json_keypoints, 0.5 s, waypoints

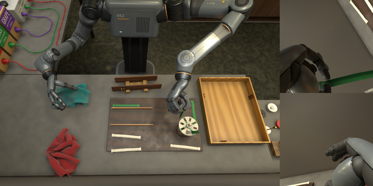R 524 -311 188, 36 81 -47, 92 -23 32, 96, tips 17 -13 122, 29 106 123, 6 107 125, -18 107 121. L 626 217 274, 77 46 -44, -50 87 2, 1, tips 17 -32 108, 25 -55 109, 6 -44 68, -13 -42 60. Base. Camera 843 26 945, -41 1 -91, -1 100 2
{"right": {"points": [480.6, -407.4, 244.2, 470.4, -297.3, 169.8, 577.2, -323.8, 206.4], "thumb": [16.8, -12.7, 121.9], "index": [29.1, 105.9, 123.5], "middle": [5.6, 107.0, 124.6], "ring": [-18.0, 106.8, 121.1]}, "left": {"points": [533.6, 162.4, 327.0, 620.9, 226.4, 274.2, 631.5, 208.1, 273.8], "thumb": [17.1, -32.0, 107.8], "index": [24.7, -55.4, 109.2], "middle": [5.6, -43.9, 67.8], "ring": [-13.4, -41.6, 60.5]}, "base": [0.0, 0.0, 0.000]}

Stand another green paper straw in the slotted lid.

{"right": {"points": [480.8, -407.6, 244.0, 470.5, -297.5, 169.6, 577.4, -323.9, 206.2]}, "left": {"points": [585.8, 161.0, 315.4, 670.1, 231.3, 265.8, 680.9, 214.5, 264.3], "thumb": [17.7, -35.5, 106.0], "index": [24.7, -52.6, 107.8], "middle": [5.6, -44.7, 67.3], "ring": [-13.3, -41.5, 59.8]}}
